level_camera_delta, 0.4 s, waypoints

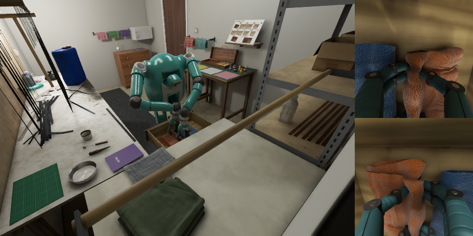R -80 826 1038, -16 97 -17, 73 23 64, 21, tips 0 -18 142, 12 20 145, -12 20 144. L -4 826 945, -11 98 -19, -81 -20 -56, 22, tips 0 19 143, 12 -19 145, -12 -20 144. Base. Camera 1554, -3 54 84, 100 5 0

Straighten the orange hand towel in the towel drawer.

R499500499500500500489t500505500i500493500m500494500 L500500499500500500478t500492499i500508499m500509500 B501500500
